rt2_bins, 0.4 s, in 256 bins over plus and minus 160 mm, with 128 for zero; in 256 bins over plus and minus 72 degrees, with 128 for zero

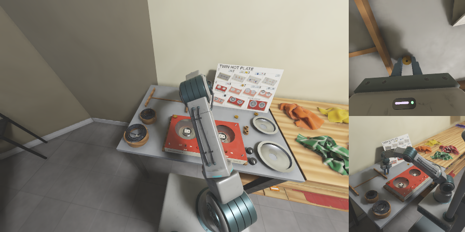R 663 122 18, 0 1 -100, -17 -99 -1, 24. Base. Camera 1 164 634, 65 11 -75, 17 -99 0

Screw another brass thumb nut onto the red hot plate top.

0 119 131 145 128 128 140 255 128 128 128
